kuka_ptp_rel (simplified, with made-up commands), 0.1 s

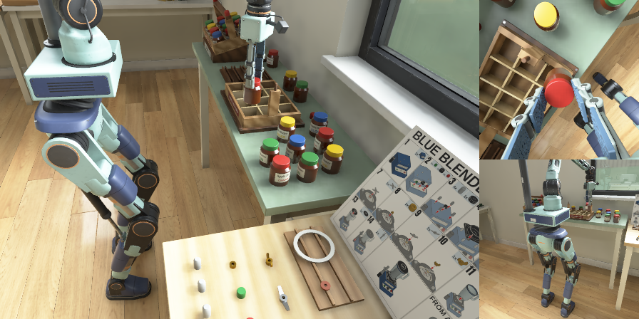R joints -23 36 -47 103 32 55 0, 505 -104 977, 0 0 -100, -61 -79 0, 43. Torso joints 382. Base. Camera 263 -1040 1395, 18 78 -60, 98 -19 4

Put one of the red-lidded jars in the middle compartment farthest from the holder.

PTP_REL {A1 -0.71, A2 1.92, A3 -0.39, A4 -2.78, A5 1.24, A6 1.88, A7 6.44}
GRIP(30.3)
